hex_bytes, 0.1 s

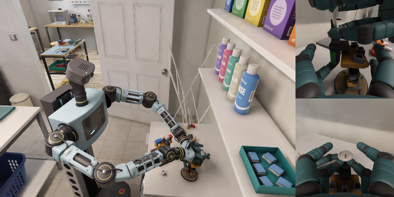R 286 786 676, 90 32 29, 30 0 -95, 47, tips 19 -32 131, 19 32 131, -19 10 132, -19 -8 132. L 260 851 673, 30 6 -95, -94 -15 -30, 112, tips 19 66 131, 19 -66 131, -19 -22 130, -19 66 131. Base. Camera 958, -1 54 84, 100 1 0

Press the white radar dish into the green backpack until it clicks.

7F58097FF8008008009288008008008008008008008008008008008007E47FF80980580A83D000800800800800800800800800800800800800800800800
